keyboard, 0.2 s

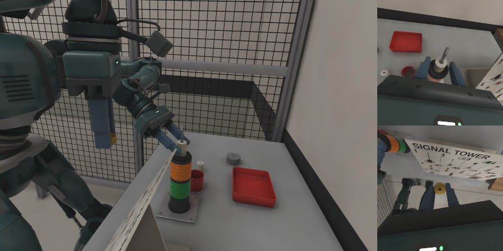R -120 133 289, 0 100 1, 19 1 -98, 27. L -9 251 494, 75 58 -32, -40 0 -92, 46. Base. Camera 1217, 2 36 93, 100 -5 0

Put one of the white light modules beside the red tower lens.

R> x27 L> d2 f1 s1
